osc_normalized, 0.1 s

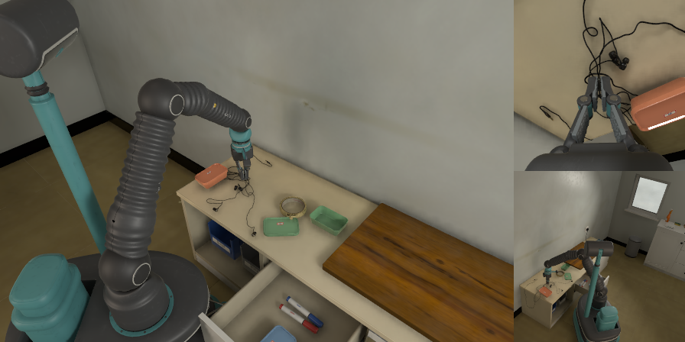R 355 473 443, 0 0 -100, -98 -22 0, 4. Camera 399 -596 1282, 0 79 -61, 100 -4 -4

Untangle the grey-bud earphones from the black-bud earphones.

[0.025, 0.023, 0.010, 0.001, -0.001, -0.163, 0.98]
